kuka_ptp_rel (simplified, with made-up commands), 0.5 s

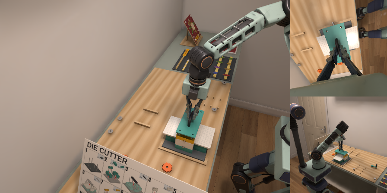R joints 54 45 82 115 -49 67 -41, 447 45 1009, 0 0 -100, -100 -1 0, 10. Torso joints 376. Base. Camera 338 681 1657, 35 -67 -65, -90 -43 -4

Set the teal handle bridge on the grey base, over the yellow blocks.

PTP_REL {A1 -0.98, A2 0.68, A3 -1.78, A4 0.76, A5 -1.28, A6 -1.56, A7 0.77}
GRIP(0.0)
